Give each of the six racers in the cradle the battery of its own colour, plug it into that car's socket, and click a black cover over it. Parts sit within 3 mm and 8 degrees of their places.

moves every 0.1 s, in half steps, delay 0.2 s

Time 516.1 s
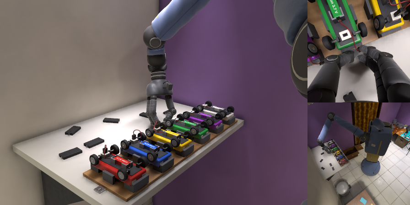C519 R512604491512594467412494454000t500489676i515511678m485509677e570446462

Rt500519491i500483493m500489495
hold
Ri500482492
Rt500518490i500479490m500490495
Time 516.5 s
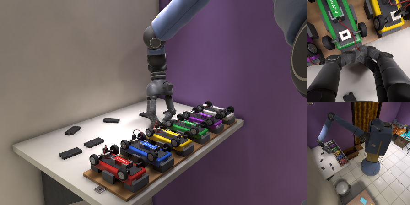C519 R512604491512594467412494454000t500494675i515512679m485505675e570446462

Rt500527483i500471485m500482491
R501494498t500529482i500470484m500481490
R500488500
R500484500t500525485i500476488m500484492
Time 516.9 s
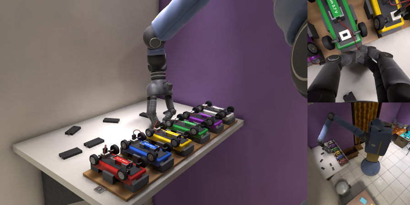C519 R512603491512594467412494454000t500495674i515509678m485503675e570446462

R501482498503498503500t500520488i500481490m500486493
R501478498509494505500t500517490i500483492m500488495
R501478496511490505500t500514492i500486493m500491496
R503478497511490505500t500511495i500489495m500494498
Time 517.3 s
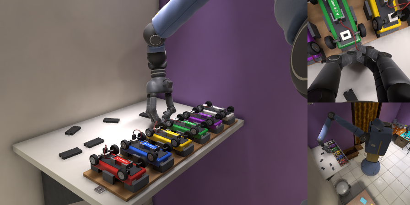C519 R512600491510595471413495451000t500497674i515506677m485504675e572443460

R502486499t500507497i500492497m500496499
R502494499501498502500t500504499i500495498m500499500
R500498500t500501500i500497499m500501501
hold
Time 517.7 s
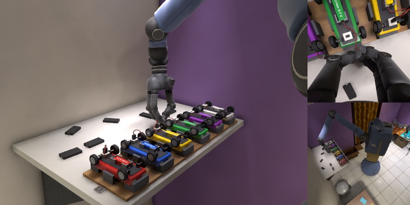C519 R512598491509596475415494447000t500496675i515507678m485506676e573440458

Ri500496498
hold
hold
R501496498i500495498m500499500
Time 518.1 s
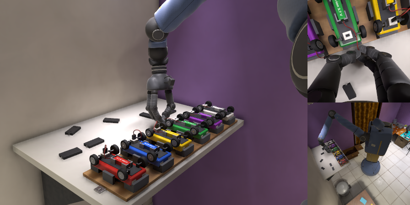C519 R512598491509596475415494447000t500495675i515508679m485506677e574440458

hold
hold
R503496497
hold
hold
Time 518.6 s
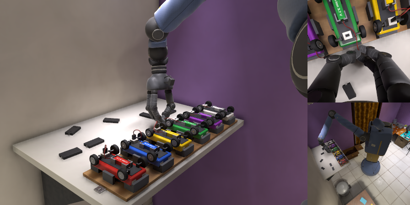C519 R512598491509596475415494447000t500495675i515508679m485506677e574440458

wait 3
R502504501501504498500
R502510501499508498500
R502516501499508496500
R502514501499508496500
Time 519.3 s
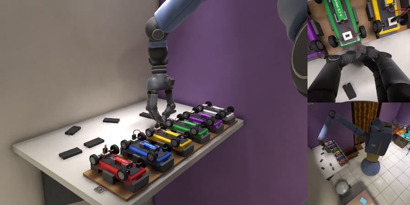C519 R512599492510596474414495449000t500495675i515508679m485506677e573441459

R501508498
R502500499
hold
hold
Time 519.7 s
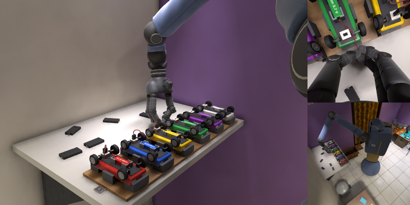C519 R511602492511596473412497453000t500495675i515508679m485506677e572443460

hold
hold
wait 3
Rt500498500i500499499m500503501
Rt500491501i500505499m500508501
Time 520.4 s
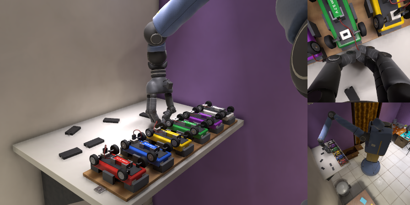C519 R512602492511596473412497453000t500495675i515508679m485506677e572443460

Rt500488501i500509499m500511501
Rt500488501i500509500
hold
Rt500498500
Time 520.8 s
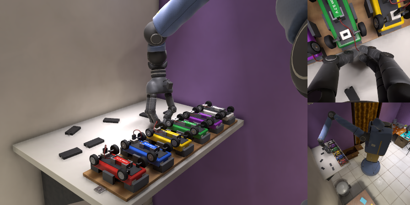C519 R512602492511596473412497453008t500484676i515514678m485515678e572443460

Ri500501500
hold
hold
hold
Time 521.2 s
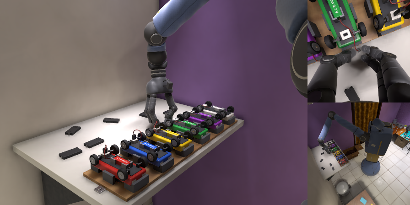C519 R512602492511596473412497453013t500482677i515517678m485517678e572443460

hold
hold
R501504496
R501508496
R503506497
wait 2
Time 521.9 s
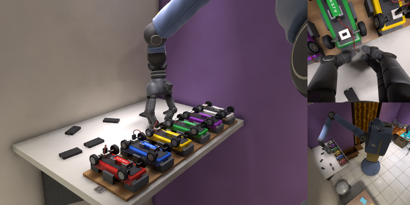C519 R512603492511596473412497453013t500482677i515517678m485517678e572444461

R501496498499500502500
R505496497505498512500e523498499
R507496498509494524500
R509492497512494531500
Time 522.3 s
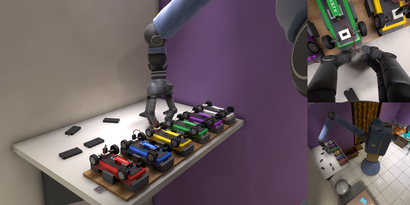C519 R512604492506597475413493452013t500482677i515517678m485517678e574444460

R509494497513494533500
R509496497515492534500
R507496496515492532500
R507498496508496521500
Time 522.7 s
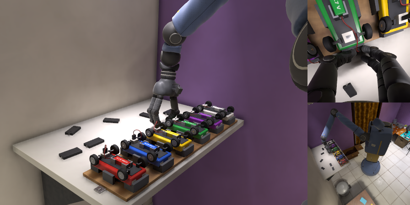C519 R512603492484598485419478445012t500483676i515517678m485517678e592440457

Rt500498501
hold
R501500496t500497501
R501500496501500498500
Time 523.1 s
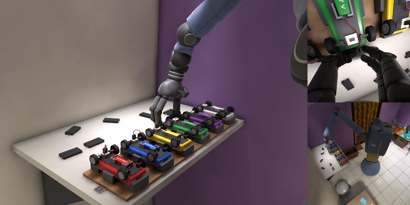C519 R512603492478597487421474444011t500484676i515517678m485517678e599440455

R501500496501498490500t500496501
R499500496500498481500
R497500497498498479500t500496501
R497500497498498480500
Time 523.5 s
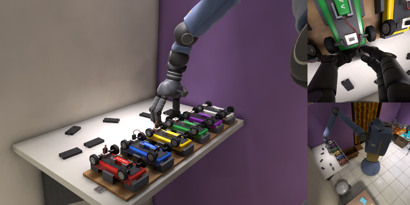C519 R512603492485598487421480443013t500482676i515517678m485517678e593439456

R498498499499498489500
R501496498t500501500
hold
Rt500502499
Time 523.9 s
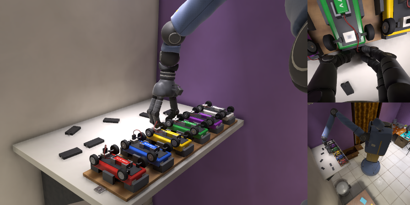C519 R512603492494599485420486442015t500479677i515517678m485517678e587439457

hold
Rt500501500
hold
R501498498
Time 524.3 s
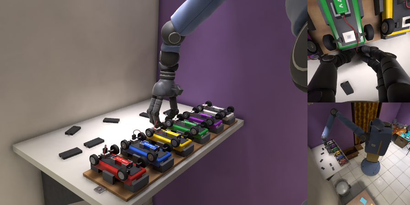C519 R512603492494599485420486442013t500481677i515517678m485517678e586439457

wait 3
Rt500506500i500495500m500495500
R502496499
Rt500506500
Rt500506500i500495500m500495500
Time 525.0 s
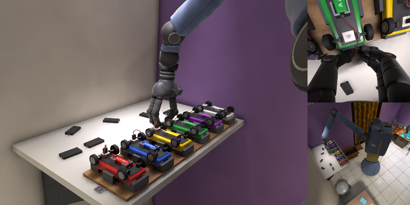C519 R512603492494599485420486442005t500486677i515513678m485513678e586439457

Rt500505500i500495500m500495500
Rt500501500i500499500m500495500
Rt500502499i500498499m500500499
Rt500505497i500496498m500499499
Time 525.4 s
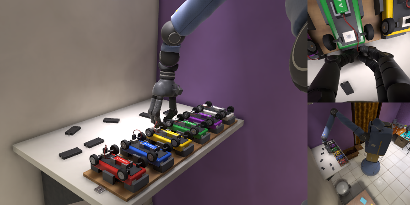C519 R512603492494599485420486442000t500489677i515512679m485509678e586439457

Rt500508496i500494497m500498498
hold
Rt500506498i500493497
Ri500492497
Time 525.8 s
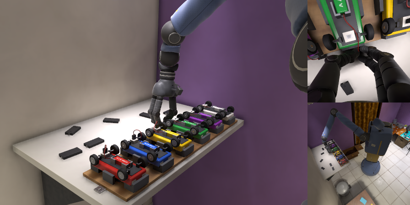C519 R512603492494599485420486442000t500492676i515513678m485507676e586439457

hold
hold
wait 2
R501480498
R500464500500498500500
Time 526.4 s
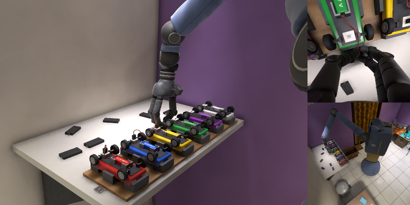C519 R512603492494599485420486442000t500492676i515513678m485507676e586439457

R502452499502486499500
R504450495505474497500
R505452491507466498500
R509456492507464498500
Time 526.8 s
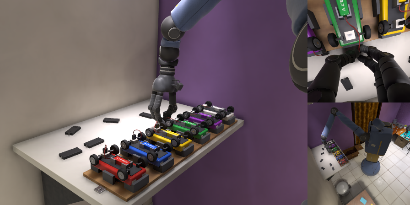C519 R512596492495599486424488436000t500492676i515513678m485507676e586433453

R511466493505462497500
R511478493502462499500e467476484
R511488491502462501500
R513490491502462501500
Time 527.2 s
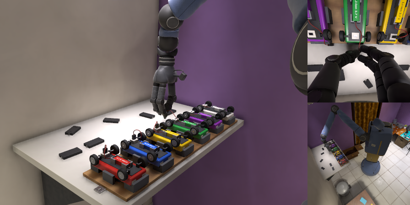C519 R514588490500600490447492416000t500492676i515513678m485507676e581425447

R513490491502462501500
R513488491502462501500
R514490490502464501500
R514492490502464501500
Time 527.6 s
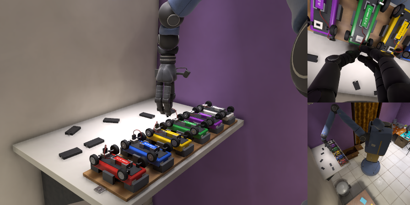C519 R517587489503600492472493404000t500492676i515513678m485507676e577420443

R513492491502464501500
R513492491502466501500
R513496491500472500500
R512498493500476500500t500504499i500491497
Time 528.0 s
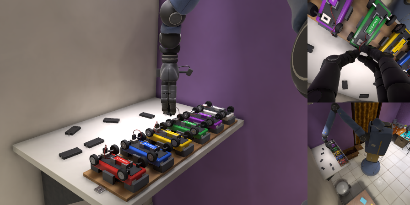C519 R519586488504600494496494400000t500492676i515513678m485507676e574416440

R510500495500478500500
R510500495500480500500
R509500492500480500500
R509500492500482500500
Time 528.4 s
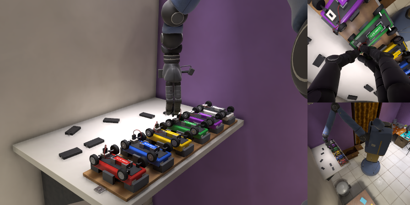C519 R521586486505600495514494401000t500491677i515512679m485507676e572415439

R506498494500488500500
Re491504503
hold
hold
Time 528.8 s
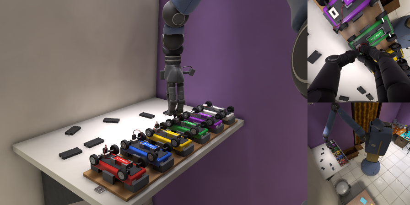C519 R522587485506600496525494403000t500491677i515512679m485507676e571414438

R501500498500498492500
R502502499498498485500
R500504500497498482500
R500502500498498485500
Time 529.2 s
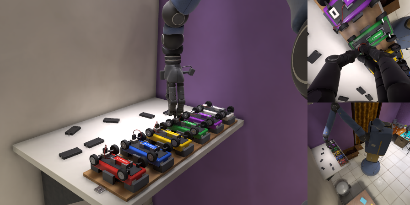C519 R522587485511599495525493403000t500491677i515512679m485507676e565414438

Rt500507497i500493498m500498500
R503498497501498496500
hold
R502498499500500500500
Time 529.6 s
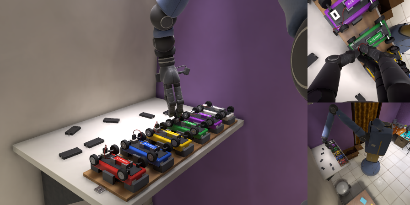C519 R522588486518598494525490404000t500492677i515512679m485507676e559415438

hold
R500498500
hold
hold
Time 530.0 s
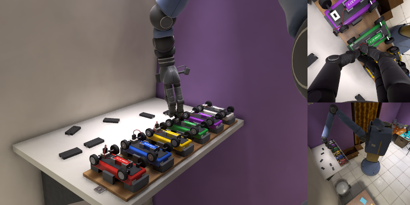C519 R522588486519598494526490404000t500492676i515513679m485506677e558415438

R501498498
hold
R501500498
hold
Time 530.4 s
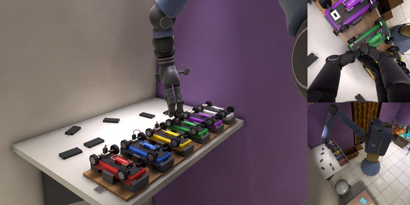C519 R522588486519598494526490404000t500492676i515513679m485506677e558415438

hold
hold
hold
hold
R502498501
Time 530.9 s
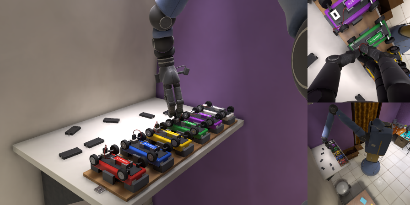C519 R522588486519598494525490404000t500492676i515513679m485506677e558415438

hold
hold
R501498498
hold
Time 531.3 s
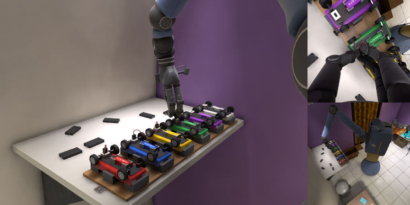C519 R522588486519598494525490404000t500492676i515513679m485506677e558415438

hold
Rt500508496i500490496m500497499
Rt500512494i500487494m500493497
Rt500514493i500486494m500492497
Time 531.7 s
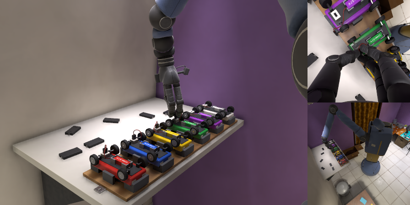C519 R522588486519598494525490404000t500493676i515513679m485506677e558415438

Ri500486494
hold
hold
R502500499t500520489i500480491m500489494
Rt500524486i500477489m500486492
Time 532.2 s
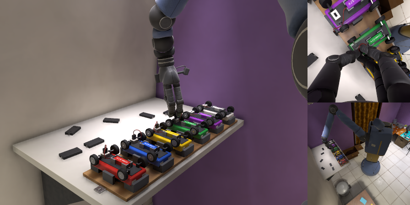C519 R522588486519598494525490404000t500493676i515512679m485504676e558415438

Rm500485492
R501500498m500486493
hold
hold
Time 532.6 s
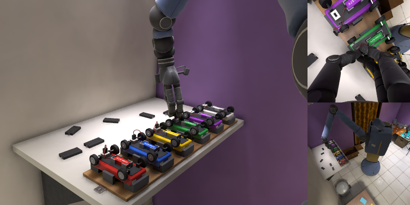C519 R522588486519598494525490404000t500494675i515513679m485503675e558415438

R502502499t500527483i500473487m500483491
R502504499t500529481i500471486m500481490
R501506498t500530481
R501510498i500470485
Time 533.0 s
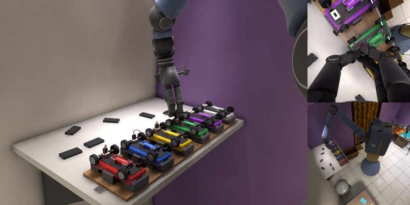C519 R522589486519598494525490404000t500495675i515513679m485503675e558416438

R502514499
R502516499
R503518497
R505520497
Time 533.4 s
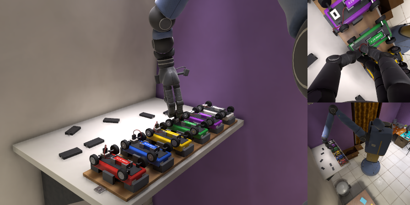C519 R522589486519598495525490404000t500496674i515513679m485503675e557416439

hold
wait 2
R503508497
R502500499
R502496499
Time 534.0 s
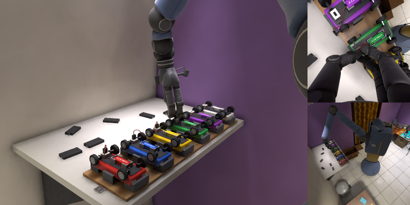C519 R522590486519598495525490404000t500496674i515513679m485503675e557417439

R501490496
R494488492
R489488488
hold
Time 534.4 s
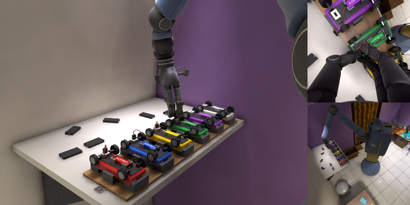C519 R521588486519598494526490404000t500496674i515513679m485503675e558416438

R499496496
R502498499
hold
hold
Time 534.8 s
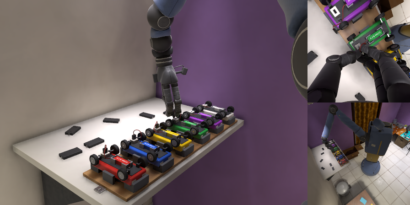C519 R520588485519598495526490404000t500496674i515513679m485503675e558415438

hold
R512500502499514502500
R520504504501526502500e523516520
R518506503501520502500e516516517
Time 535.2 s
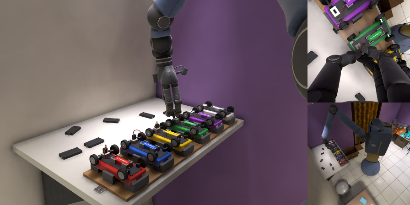C519 R522588486518598493519490402000t500496674i515513679m485503675e559416439

R510504501
R504504499
R503506497
hold
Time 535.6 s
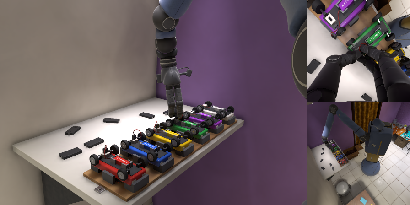C519 R523589486517598493513490401000t500496674i515513679m485503675e562417440

hold
R501506498
R498504499
R498504501
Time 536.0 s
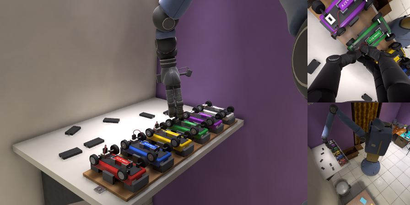C519 R523589486517598493513490401000t500496674i515513679m485503675e562417440

hold
R498506501
hold
hold
